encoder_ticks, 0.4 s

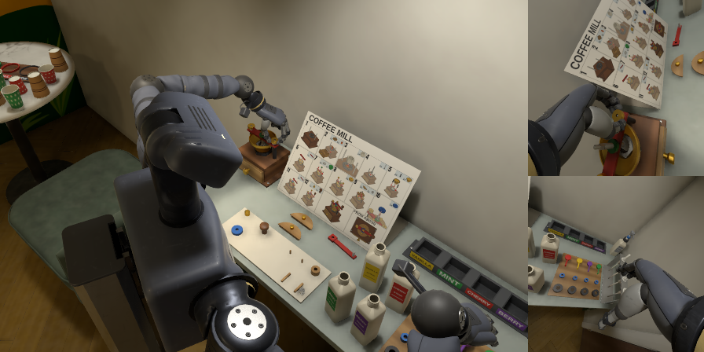R joints 77 85 -59 131 -106 78 -133, 440 -330 1140, 0 0 -100, 100 0 0, 96, tips 15 -12 123, 21 106 124, 4 106 125, -13 107 122, -28 104 102. L joints 73 88 -89 85 118 -46 -47, 478 526 967, -1 0 -100, -87 50 1, 18, tips 17 -30 124, 24 -63 125, 6 -64 125, -10 -42 56, -22 -42 51. Torso joints 757. Base. Camera -23 -544 1939, 28 66 -70, 91 -41 -1
2925,3012,1371,3540,842,2939,534,96,15,-12,123,21,106,124,4,106,125,-13,107,122,-28,104,102,2876,3048,1037,3011,3394,1530,1509,18,17,-30,124,24,-63,125,6,-64,125,-10,-42,56,-22,-42,51,757,0,0,2048

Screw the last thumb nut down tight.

2923,3010,1369,3539,839,2938,534,96,15,-12,123,21,106,124,4,106,125,-13,107,122,-28,104,102,2920,2879,1021,2712,3540,1145,939,4,12,-38,122,24,-61,124,6,-60,124,-10,-43,56,-22,-41,51,758,0,0,2048
